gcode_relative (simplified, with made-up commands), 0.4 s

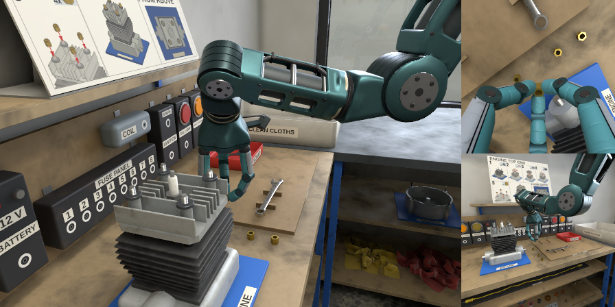R 433 212 936, 0 1 -100, -68 74 1, 8, tips 0 -12 152, 12 7 152, -10 6 153. Base. Camera 81 627 1231, 58 -72 -37, -79 -62 -4

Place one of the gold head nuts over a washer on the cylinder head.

G91 G1 X-12.4 Y24.7 Z93.6 A-0.3 B-0.2 C34.9 S0.0
